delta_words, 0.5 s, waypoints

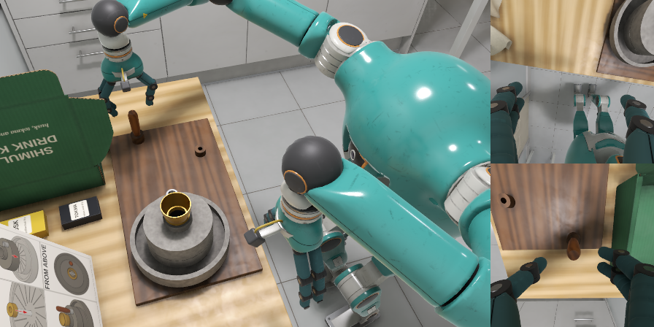R -248 738 777, 1 100 1, -94 1 -33, 68, tips 0 -43 146, 12 42 147, -12 42 147. L 94 641 331, 0 100 0, -40 0 91, 126, tips 0 75 145, 12 -74 147, -12 -74 147. Base. Camera 877, 3 77 63, 100 -4 0

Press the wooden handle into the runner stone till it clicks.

R down 27 close 18t500510500i500490500m500490500 B500500500
